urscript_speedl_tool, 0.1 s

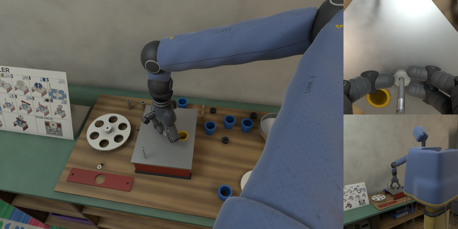R -53 794 520, 2 100 -4, -56 4 83, 17, tips 0 -20 158, 15 18 160, -15 20 160. Camera 907, -3 79 61, 100 4 0

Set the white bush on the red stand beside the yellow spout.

speedl(in_tool([0.000, 0.003, -0.012, 0.00, 0.00, 0.00]), a=5)
rq_move(223)
set_thumb([0.000, -0.019, 0.001])
set_index([0.000, 0.016, 0.001])
set_middle([0.000, 0.016, 0.001])
